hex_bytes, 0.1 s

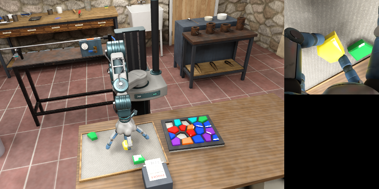R -120 853 837, 0 100 0, 28 0 -96, 45, tips 0 -31 156, 107 0 151, 0 33 157, -106 0 151. Base. Camera 1729, -3 55 83, 100 5 0

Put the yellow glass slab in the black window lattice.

9517D37E48097FE964CF58008008007ED80080980080080081A80080F800800800
